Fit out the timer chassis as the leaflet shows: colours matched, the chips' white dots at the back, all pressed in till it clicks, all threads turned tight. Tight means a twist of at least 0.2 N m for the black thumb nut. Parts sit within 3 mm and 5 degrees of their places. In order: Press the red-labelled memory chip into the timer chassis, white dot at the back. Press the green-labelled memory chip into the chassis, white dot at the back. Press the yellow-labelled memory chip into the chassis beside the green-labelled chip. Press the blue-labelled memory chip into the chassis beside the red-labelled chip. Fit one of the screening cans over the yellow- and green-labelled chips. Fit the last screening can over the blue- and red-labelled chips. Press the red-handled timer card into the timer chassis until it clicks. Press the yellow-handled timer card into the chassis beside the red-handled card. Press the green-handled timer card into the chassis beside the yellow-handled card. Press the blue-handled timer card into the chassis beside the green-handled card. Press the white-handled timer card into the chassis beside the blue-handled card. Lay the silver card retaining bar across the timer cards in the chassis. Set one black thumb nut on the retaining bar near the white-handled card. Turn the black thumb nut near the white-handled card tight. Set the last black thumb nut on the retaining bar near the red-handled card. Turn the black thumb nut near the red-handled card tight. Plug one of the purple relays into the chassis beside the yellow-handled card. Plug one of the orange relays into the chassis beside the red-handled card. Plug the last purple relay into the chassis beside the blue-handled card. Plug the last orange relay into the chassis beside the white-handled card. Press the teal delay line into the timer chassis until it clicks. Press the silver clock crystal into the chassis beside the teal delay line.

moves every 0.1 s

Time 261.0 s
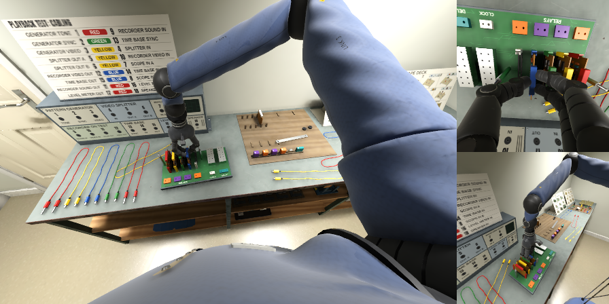C552 R447652368495600499403495478005t500486674i515513676m485513676e550522378 E493552

R500500498t500498500i500501500m500501500
R499499498t500497500i500502500m500502500
hold
R499498498
R499495498t500501500
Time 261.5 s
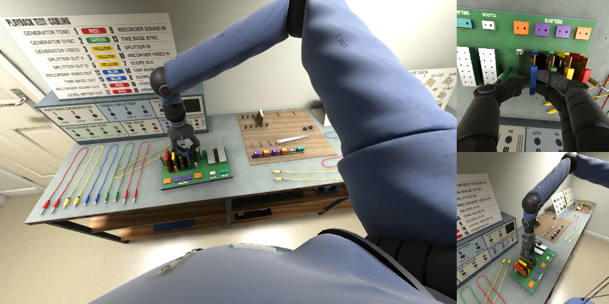C552 R448651366498600499402497479010t500482675i515515677m485515677e549520377 E493552

R499491498m500501499
R499487499i500500499
R500486499
R500487499t500498501i500503501m500503501
R499490499t500497501
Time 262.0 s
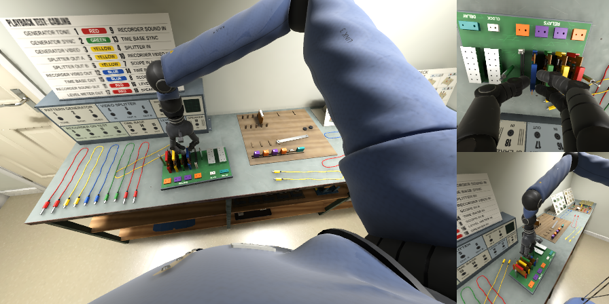C552 R449646366498600500402498479011t500483675i515516677m485516676e549517376 E493552

Rt500496501i500503501m500503501e500496499
Rt500497501i500502501m500502501
Rm500502501
hold
R499499499t500503500i500496500m500497500
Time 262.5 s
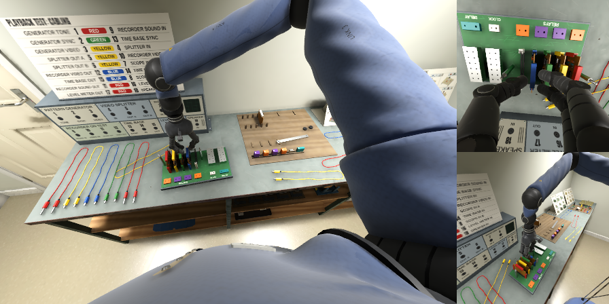C552 R449644366498600499402498479018t500479676i515520678m485520678e549515375 E493552

R494499498500500499500t500504500i500495500m500495500
R490500498501500498500t500504500i500494500
R491500498t500504500i500495500m500495500
Rt500504500i500494500m500495500
R499499499t500504500i500494500m500495500
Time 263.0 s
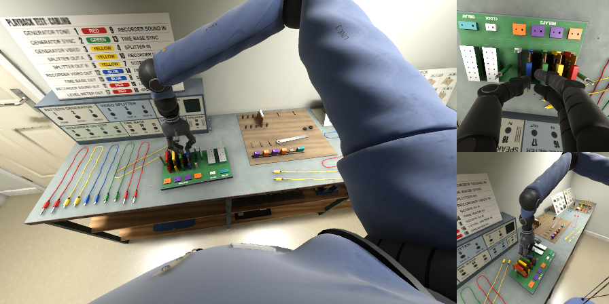C552 R446645366500600500402500479004t500486676i515511678m485512678e545515375 E493552

Rt500504500i500494500m500495500
Rt500504500m500495500
Rt500504500
Rt500502499i500497499m500498499
Rt500510495i500491496m500492496
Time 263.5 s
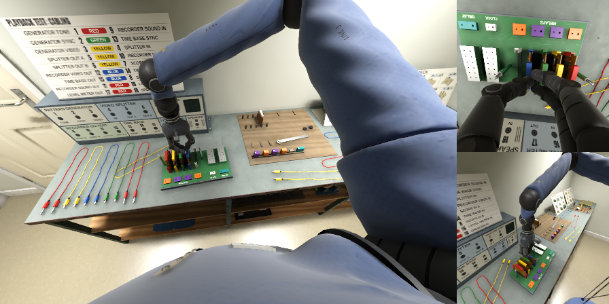C552 R446645366500600500402500479000t500491676i515506678m485506677e545515375 E493552

Rt500519490i500484492m500484493
R500500498t500521489i500483491m500483492
R500502497t500514493i500489494m500489495
R500504497t500508496i500494497m500495497
R499505498t500502499i500499499m500499499
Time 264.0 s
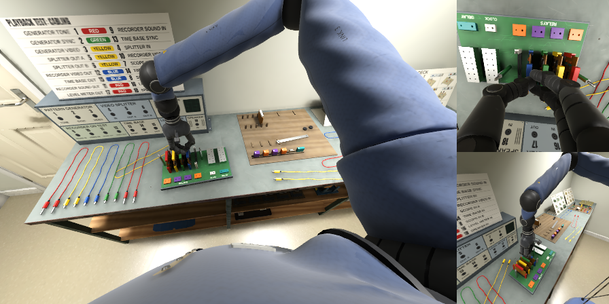C552 R446646366500600500402500479000t500494674i515504677m485504676e545516375 E493552

R499505499t500497501i500502501m500502501
R499506499m500502501
R499506499i500501500
R499507499t500502499i500497498m500497499
R500509499t500512494i500489494m500489495
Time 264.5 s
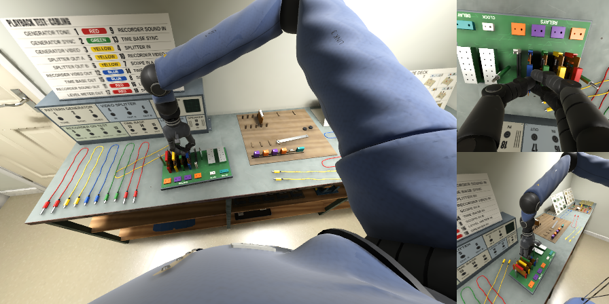C552 R446648366500600500402500479000t500494674i515505677m485505677e544518376 E493552

R500509499t500521488i500482490m500482490
Rt500520488i500482490m500482490
Rt500519489i500481491m500484491
hold
Rm500484492
Rt500519490i500481491
R499505499
R499503499
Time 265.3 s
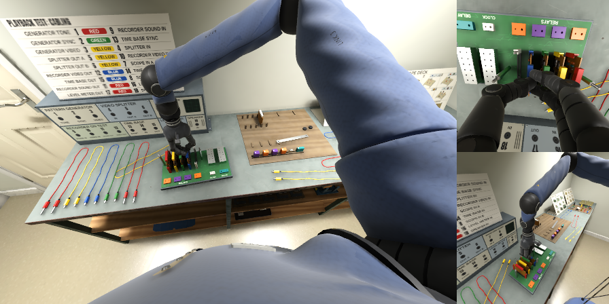C552 R446649366500600500402500479000t500495672i515503676m485503676e544518376 E493552

R499501499t500520490m500483492
R499498499i500481490
R499494499
R499492498i500483491m500483491e502494499
R499492498t500520488i500483490
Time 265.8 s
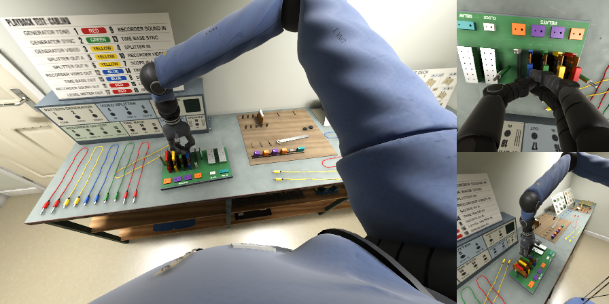C552 R446647366500600500402500479000t500496673i515502677m485503676e545517375 E493552

R499496498
hold
hold
hold
Rt500518490i500485492m500485492
R500496499t500515491i500488493m500488493
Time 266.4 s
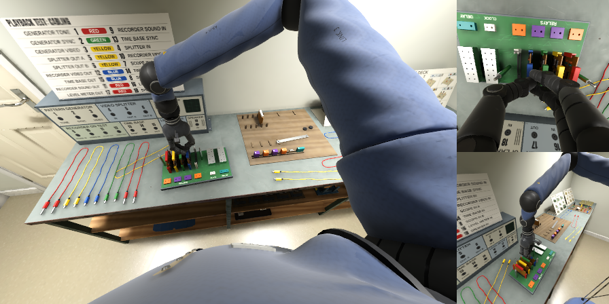C552 R446646366500600500402500479000t500496673i515503676m485503676e545516375 E493552

R502490501t500503497i500499497m500499497
R508485506500499500500t500489502i500512501m500512501
R518481514500496500500t500483503i500516502m500515502
R527483521500489500500
R535487527499481500500t500492502e534485496
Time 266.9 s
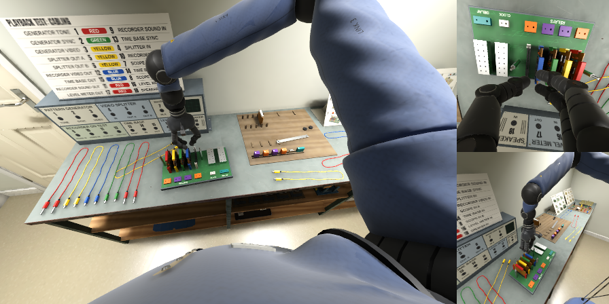C552 R453639371500600500404500472013t500481675i515517678m485517678e553511374 E493552

R537492529499474500500t500498501i500502501
R535495529500470500500
R534498527501468499500t500501500i500499500m500499500
R533498526501467499500m500499500e523489495
R534499527500467499500e523488494
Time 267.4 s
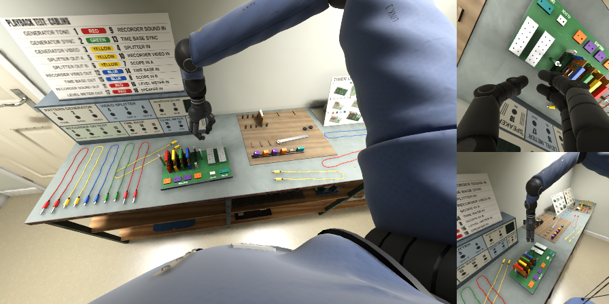C552 R472638386500600500432500427016t500480676i515519679m485518678e569504371 E493552

R533499527500467500500t500501500i500499499m500499500e522490494
R533499526500467500500e522492494
R534498526500467500500i500499500e520490493
R534498526500467500500
R533498527501467500500
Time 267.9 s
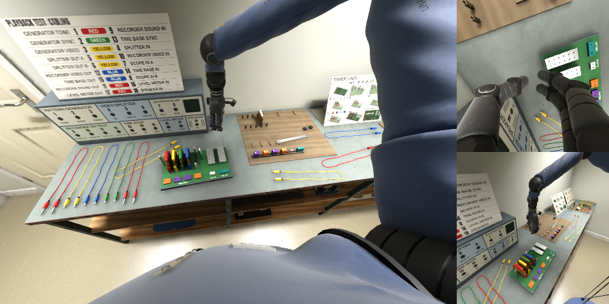C552 R489637401499600499485499401014t500481676i515518678m485517678e580498368 E493552

R533499526501468499500e523508499
R533499526501468499500e525513500
R534499527500467500500e526518501
R533499526500467500500e523513499
R533499526500467500500e523516500
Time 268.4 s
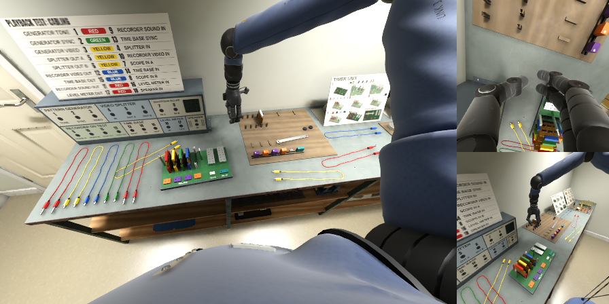C552 R505637414500600499537500407014t500481676i515518678m485517678e593502366 E493552

R533499526501467500500e520513499
R533499526501467499500e520516500
R533498526501467499500e517514499
R533499527500467500500e516516500
R534498527500467500500e513511499
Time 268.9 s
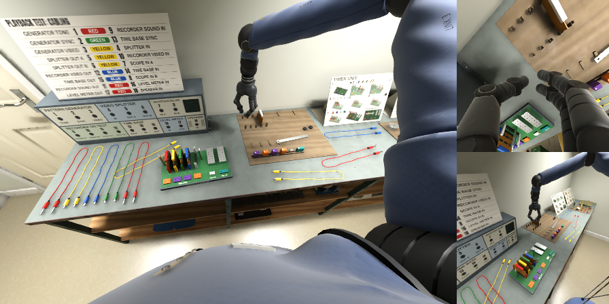C552 R525638430500600499586500449014t500481676i515518678m485517678e603509365 E493552

R533498526501468500500e511511500
R532499525501468499500e509511500
R533501525501470499500
R533503527501474500500e505512502
R532506526500480500500e505519504
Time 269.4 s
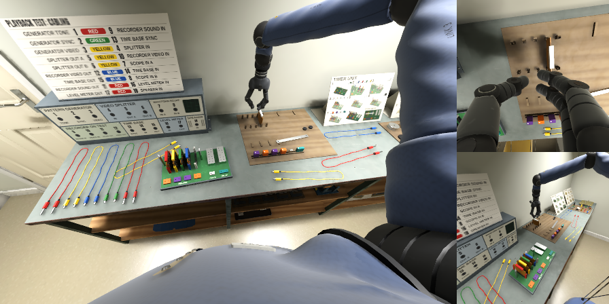C552 R543639444500600500600500501014t500481676i515518678m485517678e608512364 E493552

R528510522500487500500
R522513517501493499500
R514515510501497499500
R506513504
R502510501
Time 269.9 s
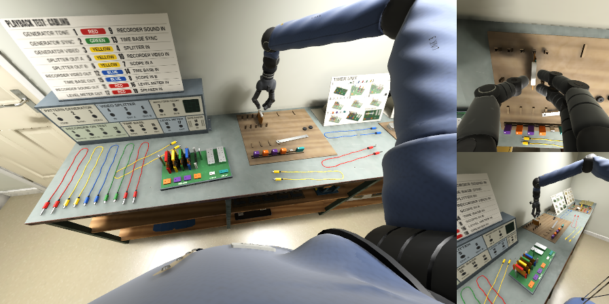C552 R553646452500600499599500514014t500481676i515518678m485517678e609519366 E493552

R500507499
R499503498
R499500499
R499499499
hold
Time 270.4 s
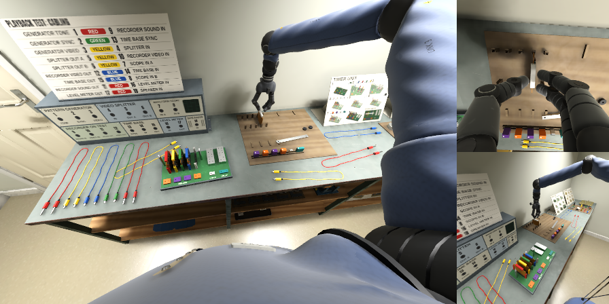C552 R553649452500600500599500514014t500481676i515518678m485517678e609521366 E493552

hold
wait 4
R500504498
R500510497500499500500
R500514496e502518503
R499514497e504523503
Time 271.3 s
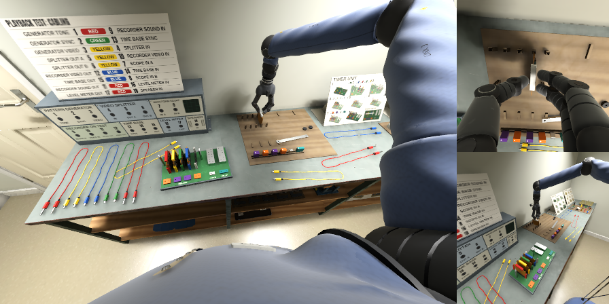C552 R553653452500600500599500514014t500481676i515518678m485517678e610523367 E493552

R499511498e503521503
R499506499
R499502499
hold
R499498499
Rt500504500i500495500m500495500
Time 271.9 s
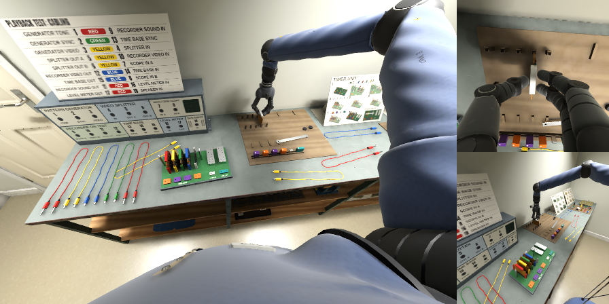C552 R553656452500600500599500514014t500481676i515518678m485517678e611528367 E493552

hold
Rt500504500i500494500m500495500
Rt500506498i500495498m500495498
Rt500520491i500485493m500485493
Rt500532481i500475487m500475487
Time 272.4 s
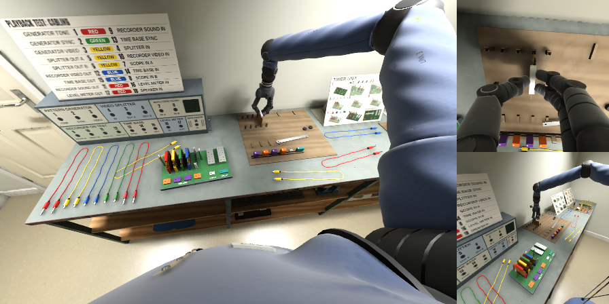C552 R553656452500600500599500514007t500484676i515513678m485513678e611528367 E493552

Rt500535478i500472485m500472485
Rt500535479i500471485
Rm500472485
hold
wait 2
R499492499
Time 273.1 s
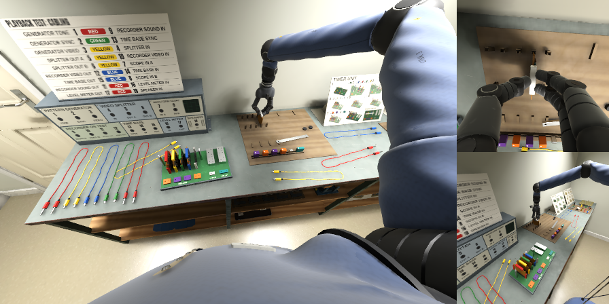C552 R553656452500600500599500514005t500485675i515513678m485513677e611528367 E493552

R499484499
R499473499
R498466497
R493465493
R485469487
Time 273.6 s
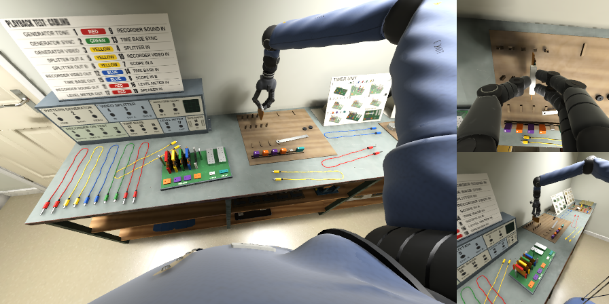C552 R552642450500600500599500514005t500486675i515513678m485513677e612521365 E493552

R474473478
R463475469
R455480461500499500500
R452483458e490490501
R451486458499499500500e486491503
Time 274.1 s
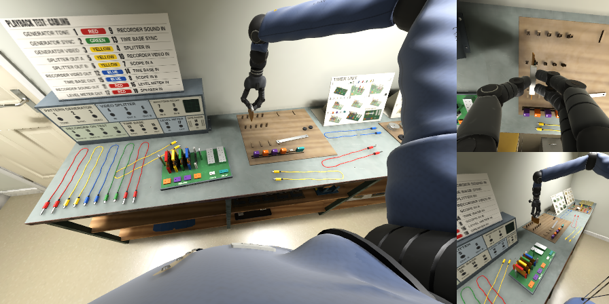C552 R531632433500600501599500515005t500486675i515513678m485513677e611514364 E493552

R450487458499499500500e483493505
R449487457e483494505
R449487457499499500500e476485504
R450487457499499500500e472477502
R449487457e470481503
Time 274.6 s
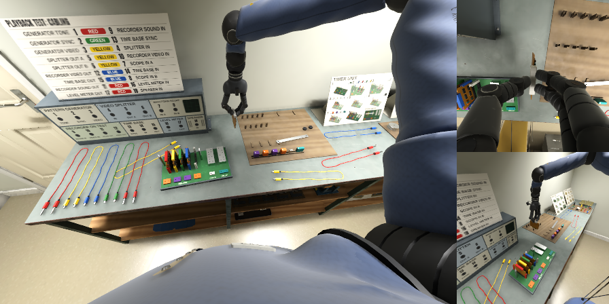C552 R506626411501600501599499517005t500486675i515513678m485513677e600505365 E493552

R451488457499499500500e472490505
R450488457e471494506
R451487458499499501500e470493505
R450488457500499501500e467495505
R450487458e465496505
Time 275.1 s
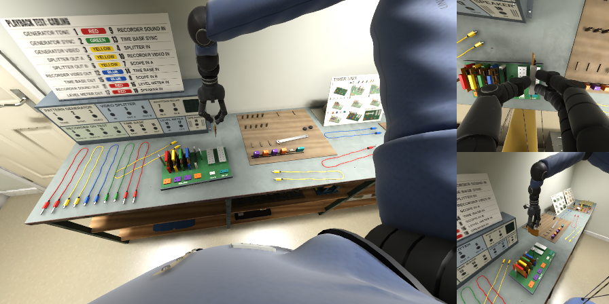C552 R480620389500600501598500519005t500486675i515513678m485513677e583499368 E493552

R452489459499499500500e463497505
R455491462499499500500e464497504
R459495465e466499503
R466500470
R472505475
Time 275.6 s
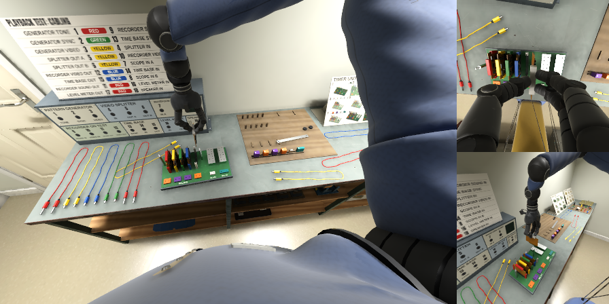C552 R460618372501600500598499519005t500486675i515513678m485513677e565497369 E493552

R481510483
R488514489
R494513494
R497509497500499501500
R499505499
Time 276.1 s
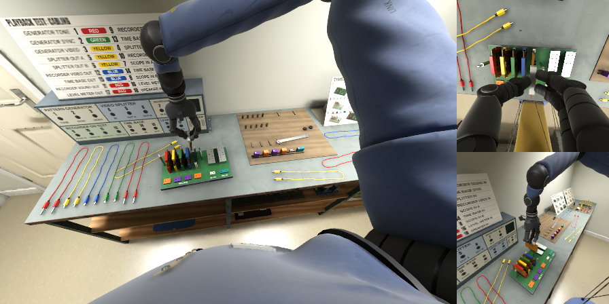C552 R456624368500600500598500520005t500486675i515513678m485513677e558502371 E493552

hold
R499500499
hold
hold
hold
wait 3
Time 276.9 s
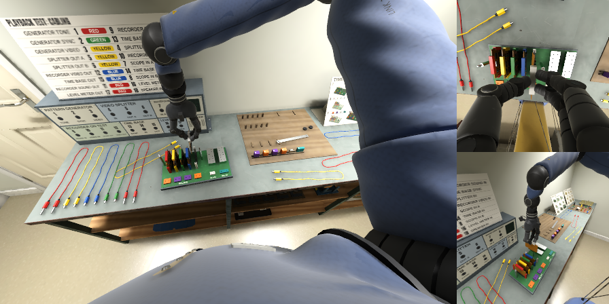C552 R456625368500600500598501520005t500486675i515513678m485513677e559502371 E493552

R500509498501500498500
R500518498501500496500
R500524498501500496500
R500524498501500497500
R500522497
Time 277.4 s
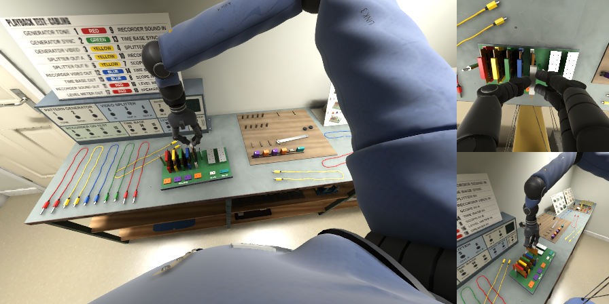C552 R456634368504600501598496520005t500486675i515513678m485513677e553507373 E493552

R500518498e496512504
R500515499e497509503
R499512499
R499513499
R499515499
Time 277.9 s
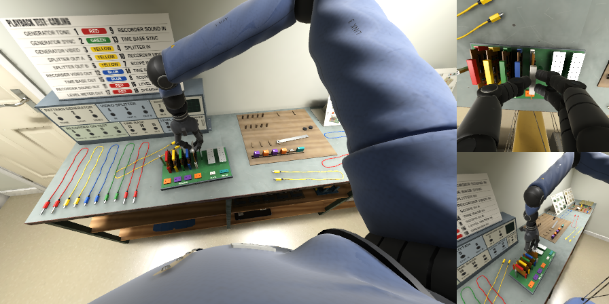C552 R456644368505600501598495520005t500486675i515513678m485513677e551512375 E493552

R500516499
R499514499
R499512499
R500510498
R500508498
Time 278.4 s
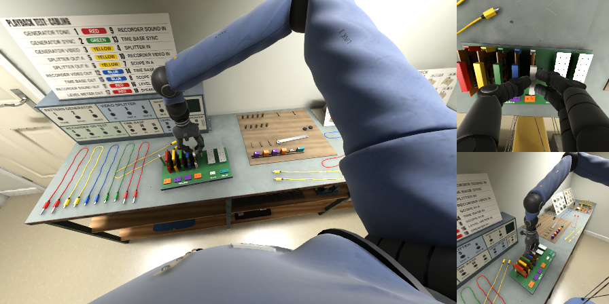C552 R457650368505600501598495520005t500486675i515513678m485513677e550517376 E493552

R500508499
R500511499t500533481
R500514499
R500516499t500534480
R500516499
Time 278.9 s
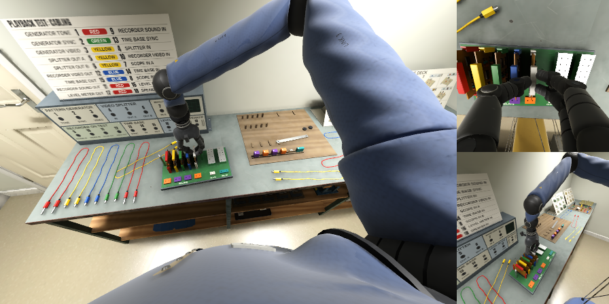C552 R456652368504600501598496520005t500487674i515514678m485514677e549519377 E493552

R500518499
R500519499
R501519499
R501519499
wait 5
R501511499t500517492i500484494m500484494
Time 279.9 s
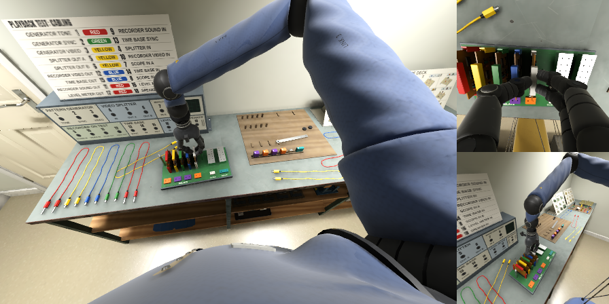C552 R456653369503600502598496520004t500487674i515514677m485514676e549520378 E493552

R501504499t500500499i500499500m500499500
R500502499t500499500i500501500m500501500
R500500499t500499500i500502500m500502500
hold
R500498499
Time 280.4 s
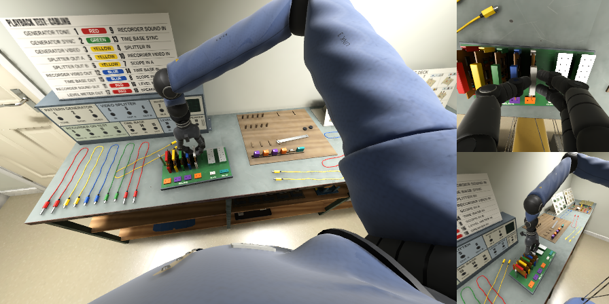C552 R456652368504600501598496520008t500486674i515516677m485516677e550519377 E493552

R499495499
R499490499
R499483499e500488497
R500479499e502485496
R499480498t500499500i500502500m500501500
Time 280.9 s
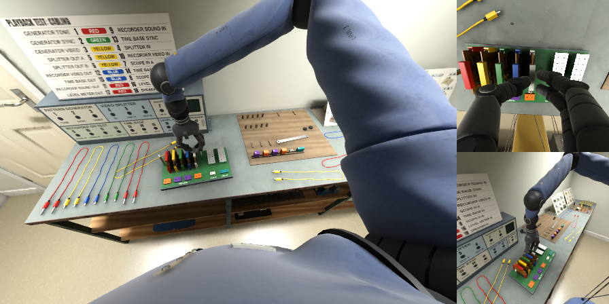C552 R457646368504600501598495520009t500485674i515516677m485516677e551514375 E493552

R499484498t500497502m500502501
R499487499t500496502i500502501
R499491499t500496502m500502501
R499495499
Ri500501500
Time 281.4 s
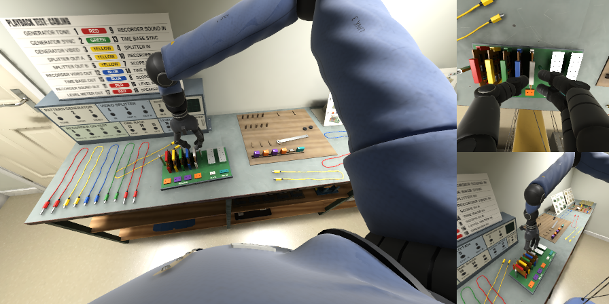C552 R457640368504600501598495520016t500481676i515519678m485518678e552511374 E493552

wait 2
Rt500496501i500504501m500504501
Rt500479506i500520505m500521505
Rt500455507i500540505m500546506
Rt500440500i500558500m500555501
Rt500454495i500546496m500549495
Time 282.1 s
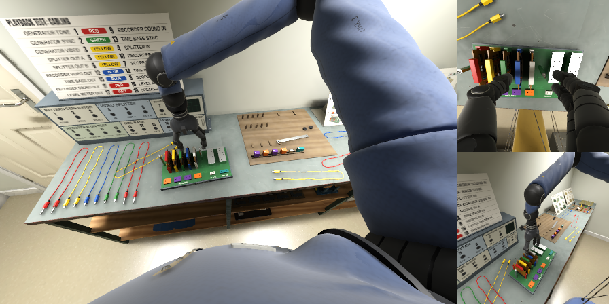C552 R457640368505600501598495520080t500447684i515548684m485551685e552511374 E493552

Rt500472493i500532494m500530494
Rt500487495m500514496
hold
Rt500498499
R501495499t500508500i500492499m500492499
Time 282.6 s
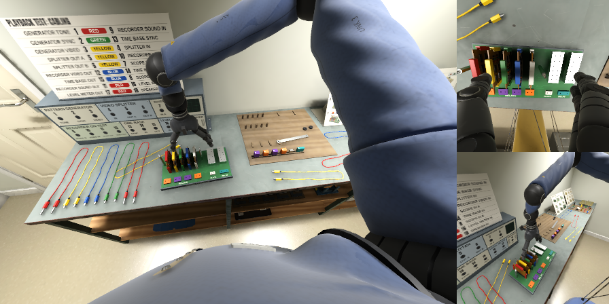C552 R457640368505600501598495520152t500408676i515590678m485590679e552511374 E493552

R503490500500500501500t500513500i500488499m500488499
R511486502t500512500i500490499m500490499
R523486506500501501500t500509500i500489500m500489500
R536490510500505501500t500507500i500488500m500488500
R549497514500510501500t500506500i500488500m500488500e554502498
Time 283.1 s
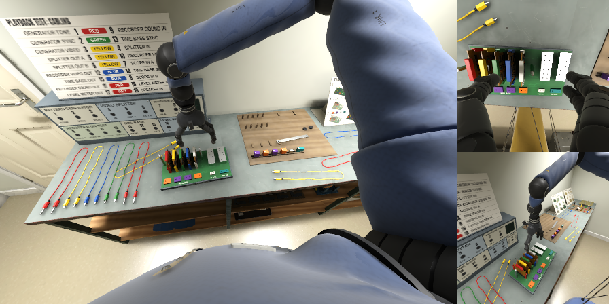C552 R464635370503600501598497519128t500423677i515574678m485574678e564508373 E493552

R557503516499515501500t500506500i500488500m500488500e560505496
R561507517499519501500t500507500i500488500m500488500
R562510517500521501500t500507499i500488500m500488500
R561510517500521500500t500508499i500488500m500488500
R561510518500522500500t500509500i500488497m500488497e558514486
